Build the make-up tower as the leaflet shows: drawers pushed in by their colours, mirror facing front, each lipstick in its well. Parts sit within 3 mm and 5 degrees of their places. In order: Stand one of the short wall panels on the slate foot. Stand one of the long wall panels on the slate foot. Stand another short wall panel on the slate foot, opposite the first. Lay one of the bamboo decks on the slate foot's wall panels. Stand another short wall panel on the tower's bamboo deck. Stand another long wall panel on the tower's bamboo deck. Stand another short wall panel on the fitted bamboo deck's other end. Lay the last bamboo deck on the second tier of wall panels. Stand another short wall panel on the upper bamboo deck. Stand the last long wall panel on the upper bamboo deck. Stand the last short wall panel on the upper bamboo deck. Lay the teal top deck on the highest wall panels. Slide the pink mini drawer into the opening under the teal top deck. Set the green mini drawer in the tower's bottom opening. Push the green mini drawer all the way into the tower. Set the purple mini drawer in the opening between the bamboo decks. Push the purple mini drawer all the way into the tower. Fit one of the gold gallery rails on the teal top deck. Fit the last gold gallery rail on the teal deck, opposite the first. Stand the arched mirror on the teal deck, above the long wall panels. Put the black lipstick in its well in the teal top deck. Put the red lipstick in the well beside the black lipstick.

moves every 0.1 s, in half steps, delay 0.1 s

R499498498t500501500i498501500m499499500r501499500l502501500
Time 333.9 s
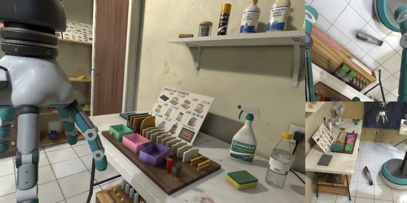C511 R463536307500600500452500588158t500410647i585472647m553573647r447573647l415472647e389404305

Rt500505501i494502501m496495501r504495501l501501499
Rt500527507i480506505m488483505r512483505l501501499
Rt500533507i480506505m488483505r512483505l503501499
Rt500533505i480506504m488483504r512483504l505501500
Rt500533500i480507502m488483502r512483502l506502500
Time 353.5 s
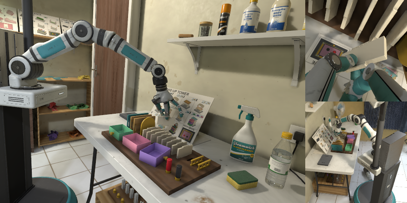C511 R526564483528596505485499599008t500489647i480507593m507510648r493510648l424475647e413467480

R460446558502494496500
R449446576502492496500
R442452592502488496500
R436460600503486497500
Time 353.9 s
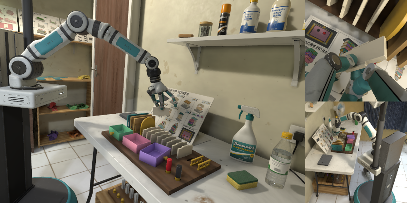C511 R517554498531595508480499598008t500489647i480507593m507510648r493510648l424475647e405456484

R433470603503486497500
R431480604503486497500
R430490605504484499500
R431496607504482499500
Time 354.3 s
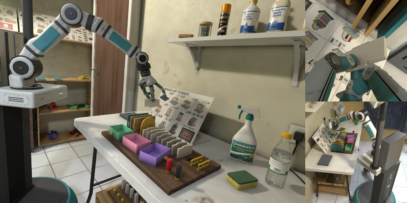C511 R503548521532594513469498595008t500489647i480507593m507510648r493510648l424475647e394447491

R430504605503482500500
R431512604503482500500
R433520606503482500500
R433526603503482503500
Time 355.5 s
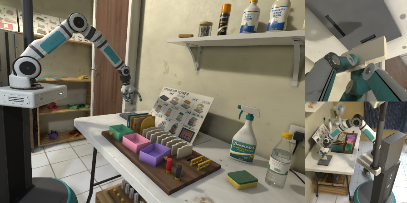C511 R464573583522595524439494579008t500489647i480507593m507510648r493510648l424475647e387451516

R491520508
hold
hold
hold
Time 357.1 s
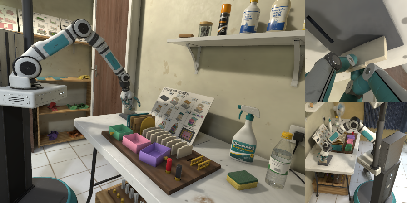C511 R463584586520595524437493577008t500489647i480507593m507510648r493510648l424475647e391457521

hold
hold
Rt500494500m502502500r498502500l498500500
Rm502503500r498503500l490497497
hold
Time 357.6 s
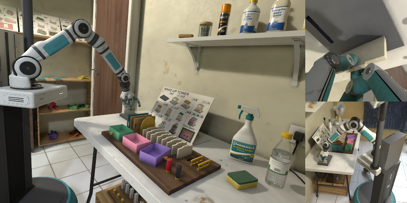C511 R463584586520595525437493577010t500487647i480507593m508511648r492511648l423475647e391457521

Rt500495500m502503500r498503500l491497497
Rt500498500l493498498
Rt500500499m502502500r498502500l495498498
Rm501502499r499502499l495498498
Rl495498498
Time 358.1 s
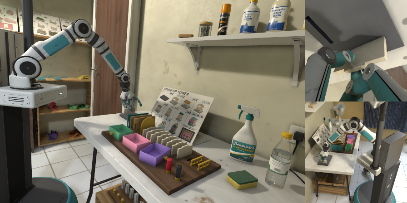C511 R463584585520595525437493577019t500483647i480507593m510514648r490514648l411471643e391457521

Rt500501500m500500499
Rl497499499
Rl497499499
Rl497499499
R497494500l497499499
R496480498
R497464497500502500500
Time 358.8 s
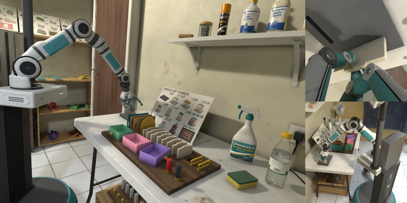C511 R463584586520595525437493577019t500484646i480507593m510515647r489515647l404468641e391457521

R502448487501510502500
R508440475504522505500
R521436453507540508500
R530438434509556513500
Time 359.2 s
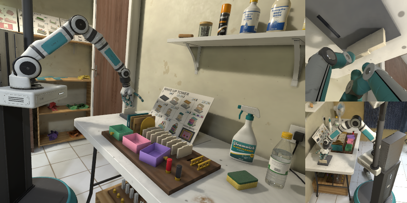C511 R464574583521595524444491582019t500484646i480507593m510515647r489515647l403468640e388452518

R538442422509566516500
R542450414507570518500
R545460408506572516500
R545468406506572516500
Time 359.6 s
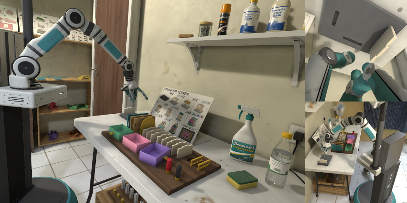C511 R472562567520596521488481598019t500484646i480507593m510515647r489515647l403468640e386447509

R546476403506572516500
R546480403505572515500
R548484403505572515500
R548490403505572515500
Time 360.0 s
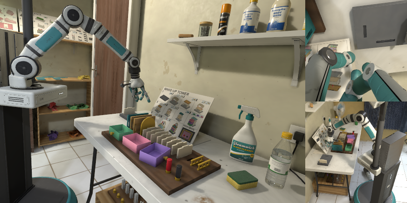C511 R482557546518597515543479588019t500484646i480507593m510515647r489515647l403468640e389446501

R549496400503572513500
R549500400502572511500
R547504401503572510500
R547508401503572510500
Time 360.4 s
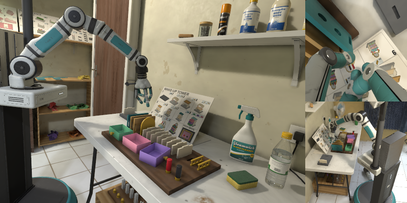C511 R493556525514599509584483552019t500484646i480507593m510515647r489515647l403468640e396449495

R547514401502572511500
R547518401502572511500
R547524401501574510500
R546528403499574508500
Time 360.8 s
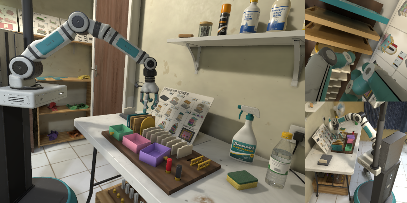C511 R504559503509599505600491500019t500484646i480507593m510515647r489515647l403468640e405457488

R544534407501572507500
R542540411501570507500
R537544421498564507500
R530544437497556505500
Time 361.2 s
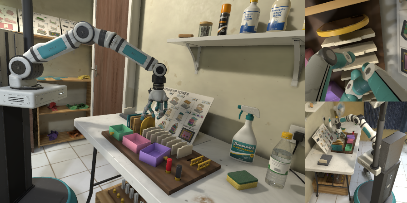C511 R514567483504600502585498447019t500484646i480507593m510515647r489515647l403468640e415470481

R520538456498542504500
R512530471498528501500
R504516486500514500500
R499504496
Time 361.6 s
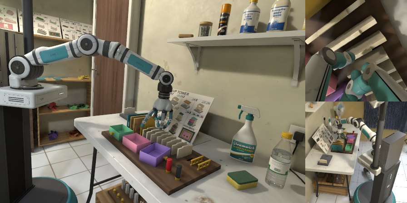C511 R519576473500600500563500423019t500484646i480507593m510515647r489515647l403468640e422482476

hold
hold
hold
R497510500499500498500
R497522500
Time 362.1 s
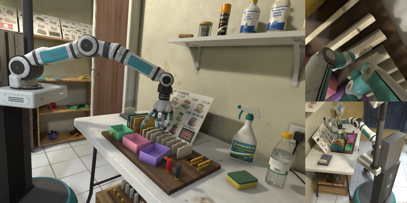C511 R519577472500600500562500422019t500484646i480507593m510515647r489515647l403468640e422483476

R497526500497500500500
R499520498
R499518498
R499514498
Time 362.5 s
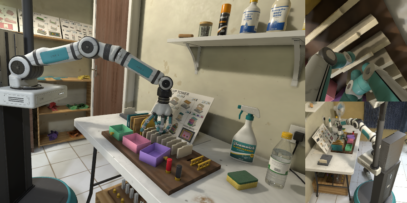C511 R519582472500600499562499421019t500484646i480507593m510515647r489515647l403468640e423485477

R497510500
R497504500
hold
hold
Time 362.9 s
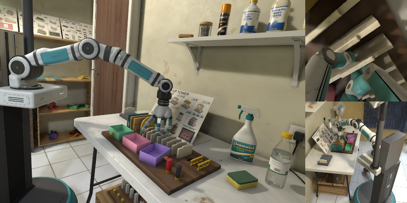C511 R519584472500600499562499421019t500484646i480507593m510515647r489515647l403468640e423486477

R497498497t500506500m497496500r503496500
hold
Rm497496500r503496500
Rm497495499r503496499
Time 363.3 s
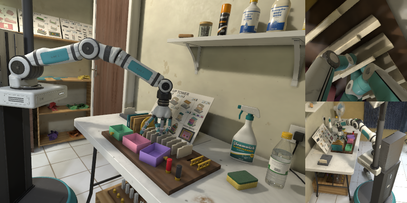C511 R519584472500600499562499422011t500489647i480507593m508512647r491512647l403468640e423486477

Rt500502500m497495499r503495499
Rr504495498
Rt500504499m496495498r503495498
Rt500505498m495494497r504494497
